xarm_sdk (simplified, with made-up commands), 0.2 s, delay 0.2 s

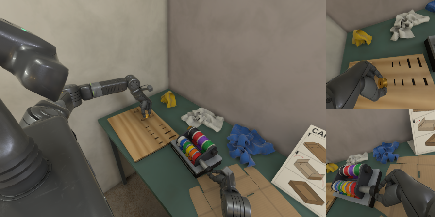R 478 -25 76, 2 82 -57, 97 -14 -18, 4, tips 15 33 125, 15 60 126, 6 44 75, -10 40 66, -21 39 59. L 459 456 110, -28 -32 -90, -86 -32 39, 15, tips 15 -26 124, 15 -68 126, 6 -45 63, -10 -41 57, -22 -41 51. Base. Camera 71 -235 741, 48 64 -60, 79 -61 -3
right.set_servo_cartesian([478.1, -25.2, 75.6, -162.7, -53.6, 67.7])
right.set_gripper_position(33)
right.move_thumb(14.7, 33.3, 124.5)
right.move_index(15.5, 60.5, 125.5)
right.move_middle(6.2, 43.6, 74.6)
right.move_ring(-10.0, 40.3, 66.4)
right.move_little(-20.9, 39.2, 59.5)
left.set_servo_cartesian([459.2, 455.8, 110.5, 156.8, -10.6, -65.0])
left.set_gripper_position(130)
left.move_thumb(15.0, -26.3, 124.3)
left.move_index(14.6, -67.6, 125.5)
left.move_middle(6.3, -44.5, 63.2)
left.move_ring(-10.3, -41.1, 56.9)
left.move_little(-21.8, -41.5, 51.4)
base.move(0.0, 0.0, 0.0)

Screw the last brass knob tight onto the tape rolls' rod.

right.set_servo_cartesian([480.8, -9.5, 75.5, -162.7, -53.6, 67.6])
right.move_thumb(15.3, 33.5, 124.5)
right.move_index(15.0, 60.9, 125.6)
right.move_middle(6.2, 43.5, 75.0)
right.move_ring(-10.1, 40.0, 66.9)
right.move_little(-20.6, 39.2, 59.5)
left.set_servo_cartesian([498.2, 332.4, 106.5, 146.2, -33.3, -64.9])
left.set_gripper_position(0)
left.move_thumb(16.3, -46.1, 118.2)
left.move_index(17.7, -47.8, 119.8)
left.move_middle(6.3, -45.5, 62.2)
left.move_ring(-10.1, -42.4, 55.7)
left.move_little(-21.2, -40.7, 51.9)
